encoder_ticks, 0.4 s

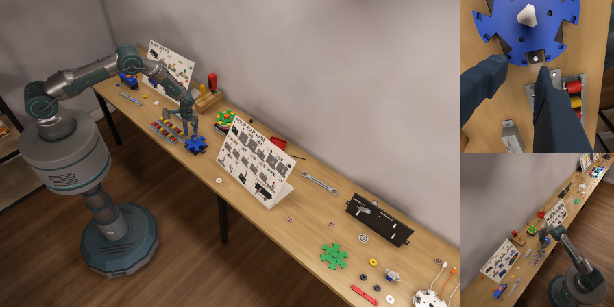R joints 75 72 78 1 35 -85, 184 -586 889, -1 9 -100, -16 98 9, 38. Torso joints 427. Base. Camera -1134 -636 2235, 64 -10 -77, -16 -99 -1
2907,2866,2931,2057,2449,1078,38,427,0,0,2048

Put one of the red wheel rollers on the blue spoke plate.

2855,2807,3110,1995,2374,907,31,426,0,0,2048
